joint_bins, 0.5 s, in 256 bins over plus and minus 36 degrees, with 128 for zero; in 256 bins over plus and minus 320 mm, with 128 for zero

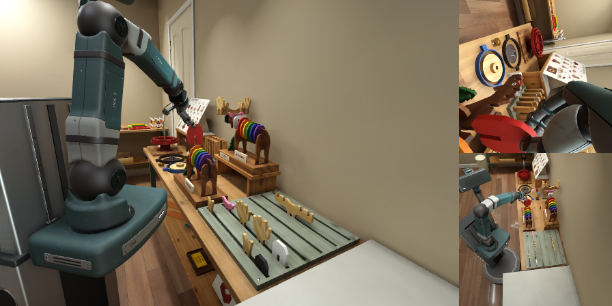R joints -89 5 109 14 -50, 85 569 1105, 47 38 -80, -60 80 3, 4, tips 15 36 124, 25 55 126, 7 56 125. Torso joints 574. Base. Camera 448 -418 1254, -18 95 -26, 98 19 3

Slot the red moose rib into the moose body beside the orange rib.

128 131 134 118 128 0 128 128 128 128 128 128 128 128 128 128 128 128 128
